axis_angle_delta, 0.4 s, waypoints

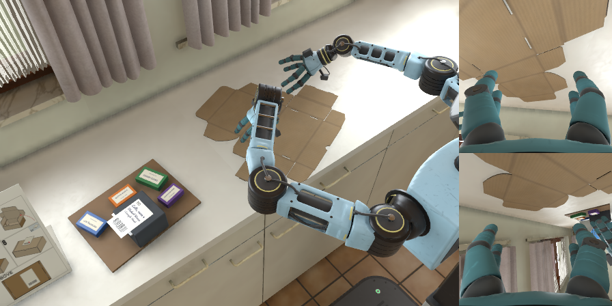R 735 -39 165, 47 71 -52, -81 58 6, 112, tips 19 -66 131, 19 66 131, -19 66 131, -19 -66 131. L 630 168 126, 39 -12 -92, 7 99 -10, 112, tips 19 66 131, 19 -66 131, -19 -66 131, -19 66 131. Base. Camera -144 752 1119, 56 -34 -76, -57 -82 -5

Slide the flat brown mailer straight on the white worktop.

right position: -0.8 -3.4 -3.8; rotation: -0.74 0.66 -0.11 10.4; thumb: 0.0 0.0 0.0; index: 0.0 0.0 0.0; middle: 0.0 0.0 0.0; ring: 0.0 0.0 0.0
left position: 0.0 0.0 0.0; rotation: -0.13 0.99 0.01 0.1; ring: 0.0 0.0 0.0
base: 0.0 0.0 0.0
